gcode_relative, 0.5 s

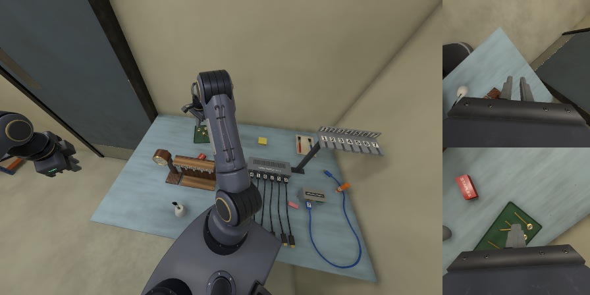R 514 -482 120, 11 11 -99, 99 -12 9, 0. L 543 37 323, 28 -3 -96, 92 -29 28, 16. Base. Head -53 53. Camera 19 -60 741, 36 -48 -80, -79 -61 0

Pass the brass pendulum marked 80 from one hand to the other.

T1 G91 G1 X9.9 Y-11.8 Z-16.3 A-2.6 B1.0 C13.8 S29.8
